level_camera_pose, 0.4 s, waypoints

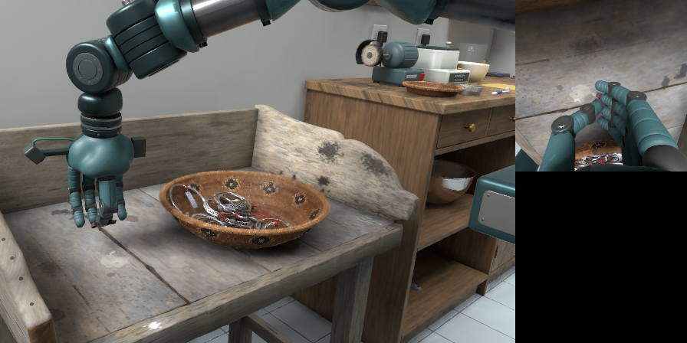R -237 316 718, -6 99 10, -53 -12 84, 0, tips 0 -7 142, 35 0 144, 12 6 147, -12 6 147, -35 0 144. Camera 384, 2 30 95, 100 -6 0
R441579429494599510447488584000t500500500i500500500m500500500r500500500l500500500

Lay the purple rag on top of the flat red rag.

R445584425494599509447489584000t500509496m500494497r500494497l500501500
